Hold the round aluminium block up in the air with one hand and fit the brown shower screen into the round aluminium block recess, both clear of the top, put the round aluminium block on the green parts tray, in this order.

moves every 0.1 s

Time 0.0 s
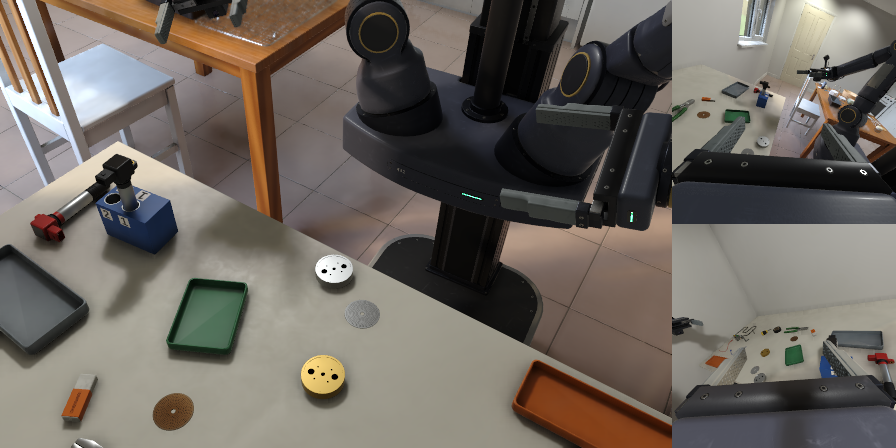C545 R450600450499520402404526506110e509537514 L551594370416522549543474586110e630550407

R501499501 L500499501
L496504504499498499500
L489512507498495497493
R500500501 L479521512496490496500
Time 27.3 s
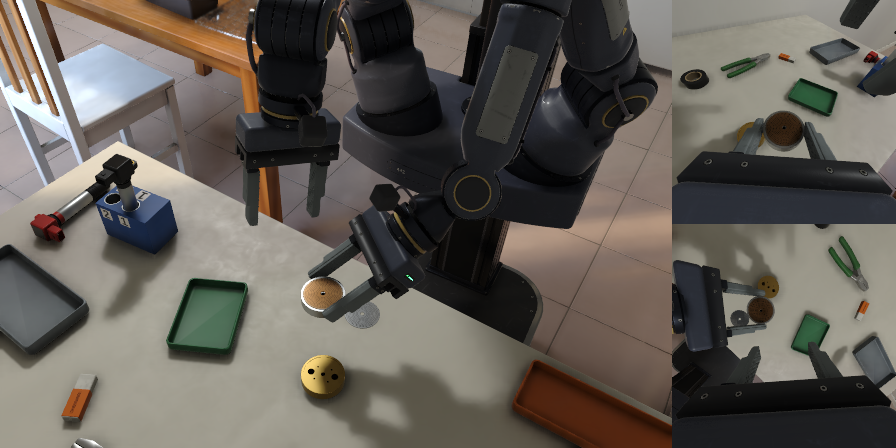C545 R485625380489597479409482462073e511544461 L494651367422558475469500595057e565552420

R473486541492500505500 L445505510499503501500
R473487541492500505506 L445506510e472520505
R473487540492500505500 L445509509500502500500e471523504
R475488537493500504500 L447513509500502500500
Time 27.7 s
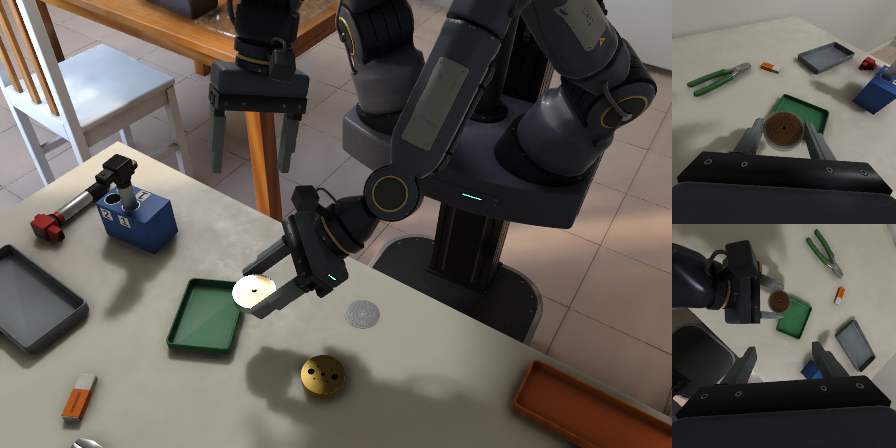C545 R473620396483593467411471465079e506538483 L471654370421558478473500596057e553560422

R480490529494501503500 L452517508500502500500
R487493520496501503500 L461519507500502501500
R494495511498500502500 L471516505
L481511503
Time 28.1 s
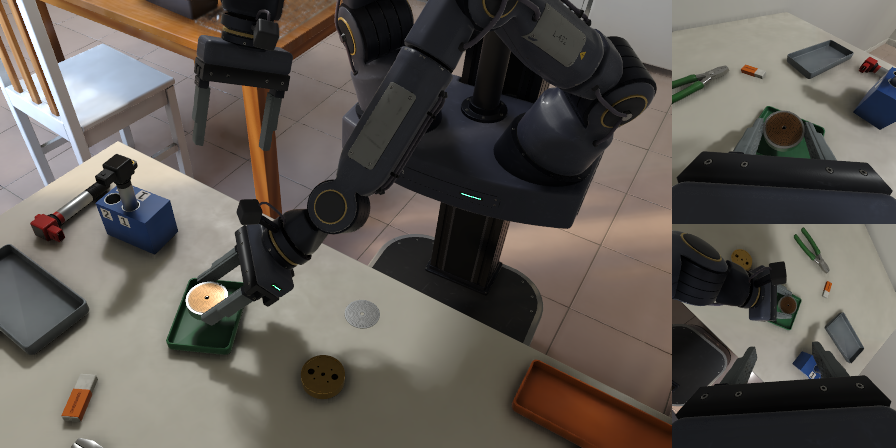C545 R468617403480590462412467467079e502537495 L456662373421557480475500597057e544571421

L490505501
hold
hold
L502499500
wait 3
R502499501 L502499500
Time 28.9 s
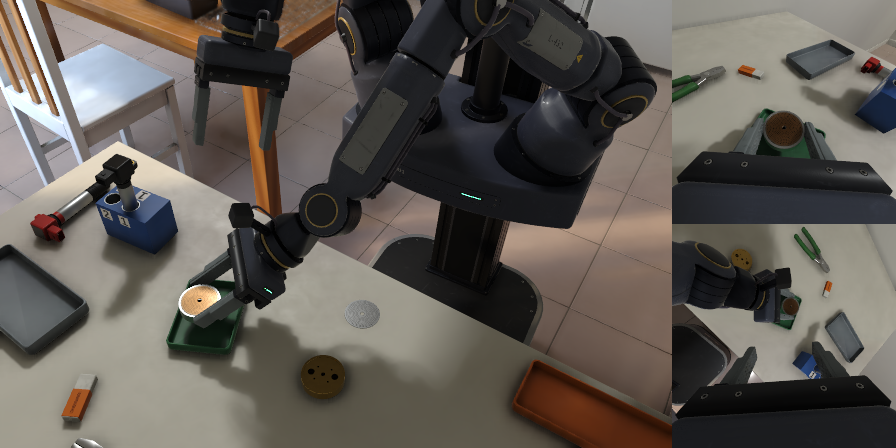C545 R468617403480591463412467467079e502537495 L454663373421557479475500597057e542573421

hold
R502499500
R502499500 L501498500
hold
L501502500
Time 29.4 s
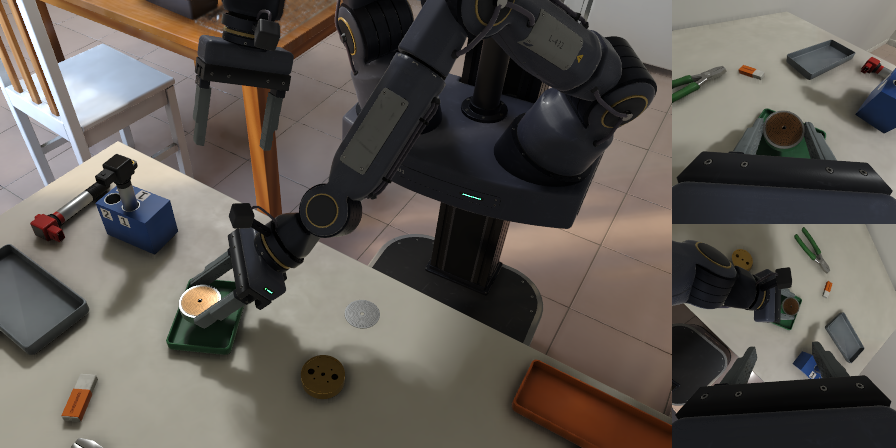C545 R468617403480591463412467466079e502537495 L454663372421557479475500597057e542573421

L501510501500501500500
L501515500
L501514500499500500500
L501510500
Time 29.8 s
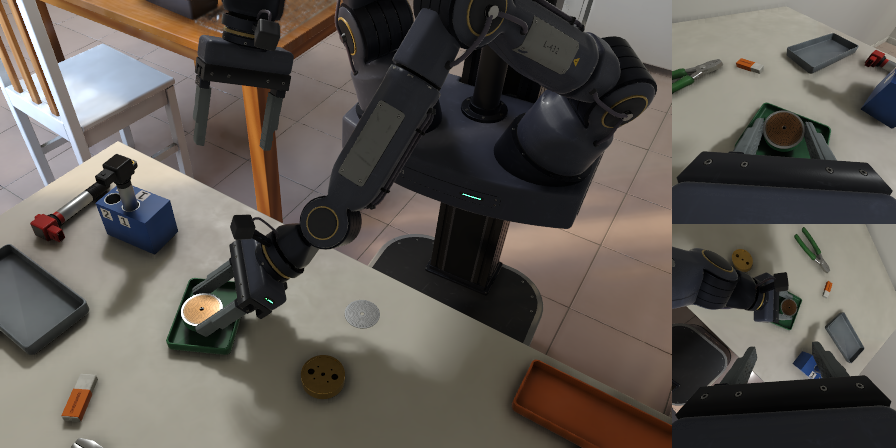C545 R468617403480591463412467466079e502537495 L454668372421557480475500597057e540576420

L501507501
L501504501
hold
hold
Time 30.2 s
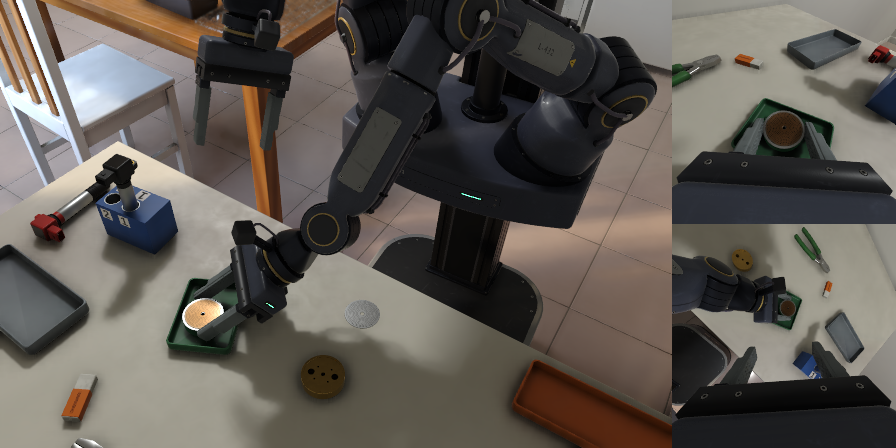C545 R468617403480591463412467467079e502537495 L454670373421557479475500597057e538578421

hold
L502499500500500500510
L502499500500500500507
hold
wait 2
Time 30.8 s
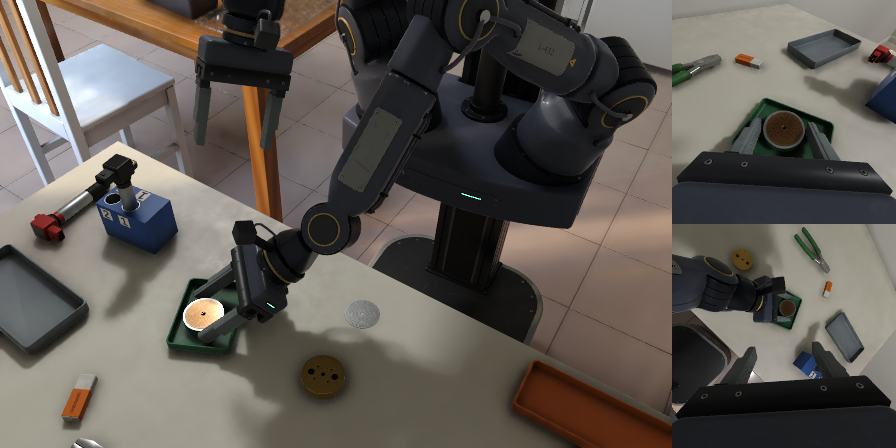C545 R468617403480591463412467467079e502537495 L454670372421557479475500597064e539578421

hold
L501495501
L501487501e505492500
L505475502501500498500e513481498
L512465503501500496500
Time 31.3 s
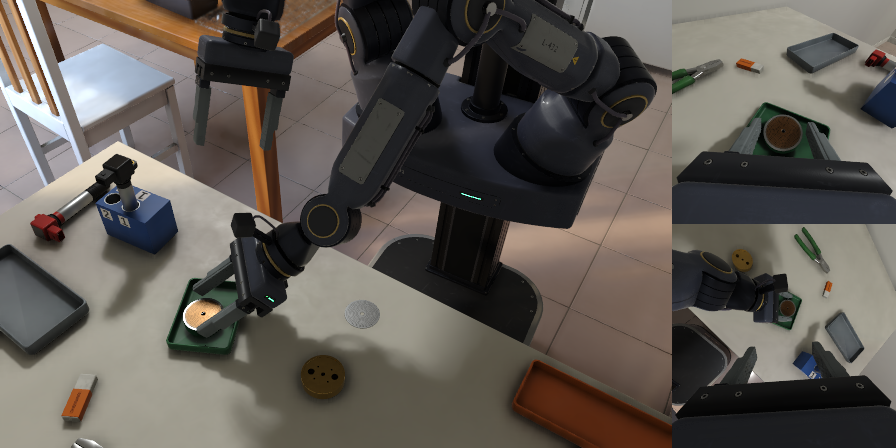C545 R468617403480591463412467467079e502537495 L455665373421558480475500597064e541574421

L521460505502500493513e532463496
L529463507502501491500e528465510
L531467508503500490521e520470523
L527476508503500490500
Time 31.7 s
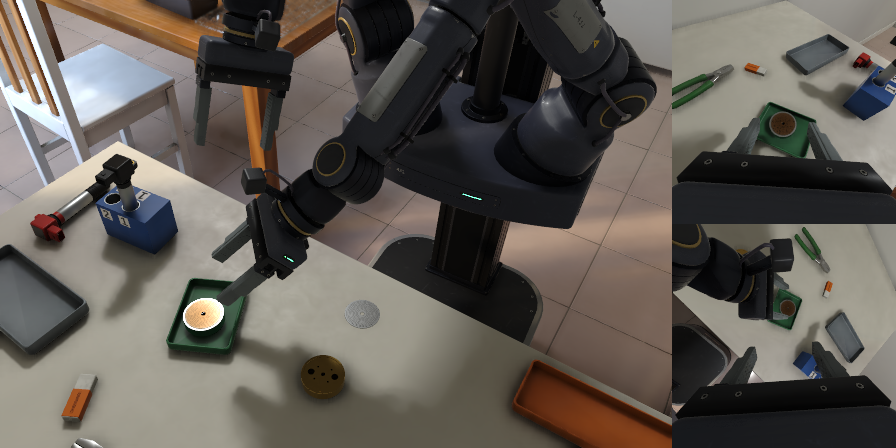C545 R468617403480591463412467466079e502537495 L465650375428567482475500597075e552560425

L520484505502500493500
L511492502501500496500
L505498501
hold
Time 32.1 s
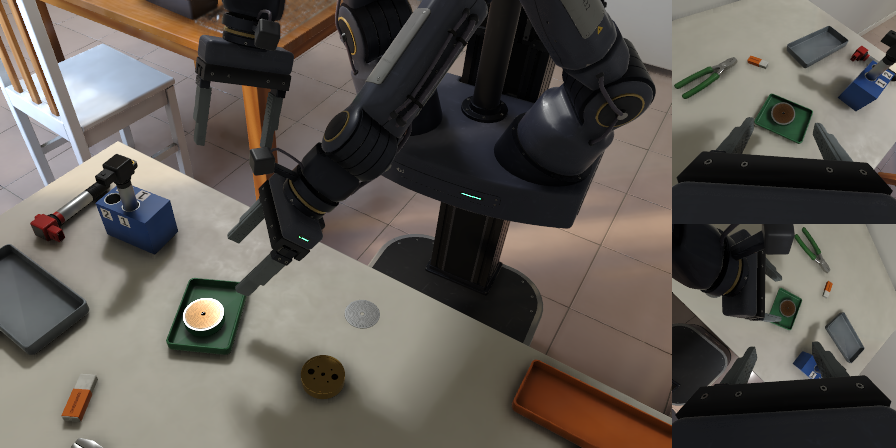C545 R468617403480591463412467467079e502537495 L470646376433572483475500597085e554556431

hold
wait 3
L500499501
hold
L501499501
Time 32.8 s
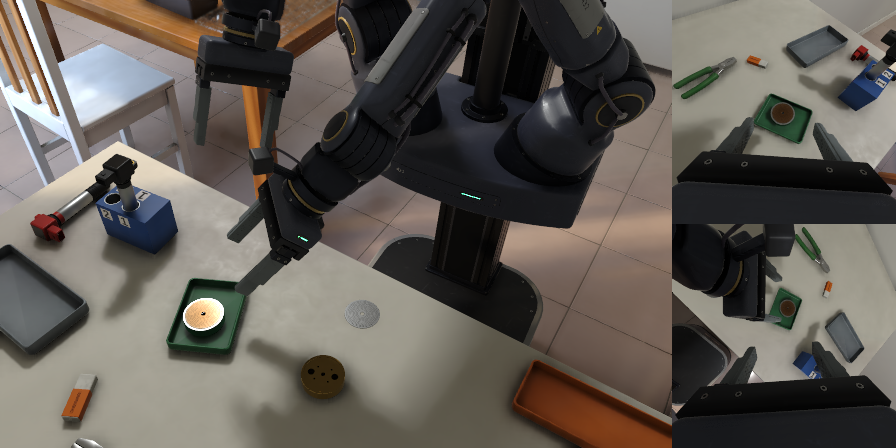C545 R468617403480591463412467467079e502537495 L470646377433572483475500597085e553557431

hold
hold
hold
hold
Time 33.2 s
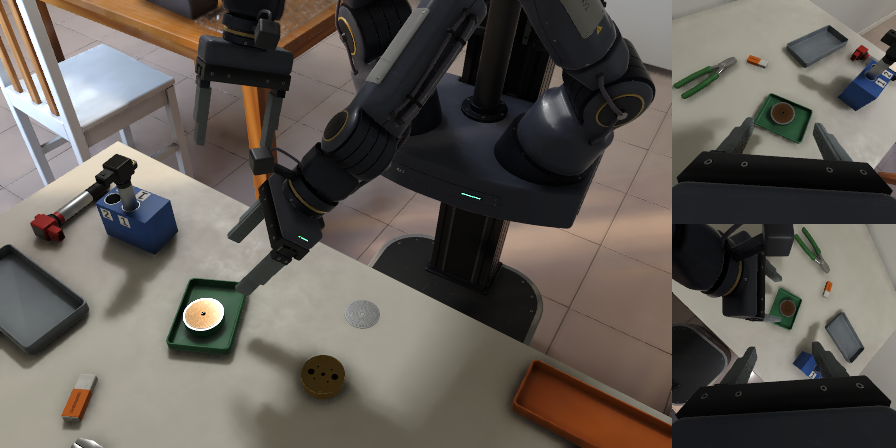C545 R468617403480591463412467467079e502537495 L470646377433572483475500597085e554556431

hold
hold
hold
hold
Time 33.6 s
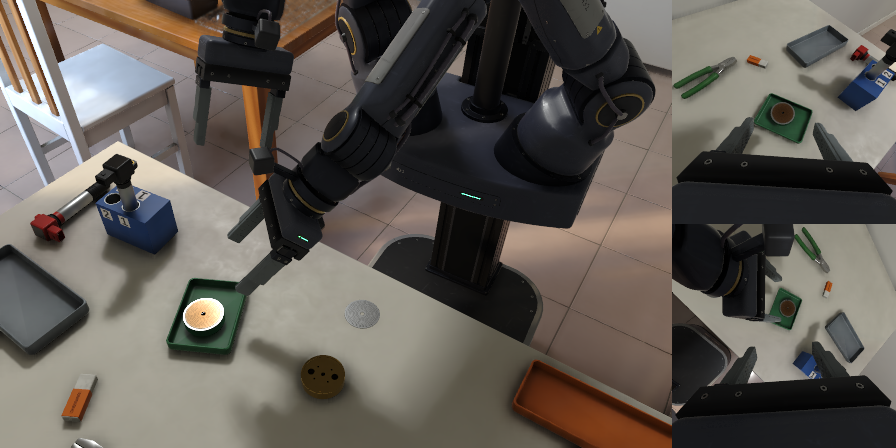C545 R468617403480591463412467467079e502537495 L470646377433572483475500597085e554556431

done
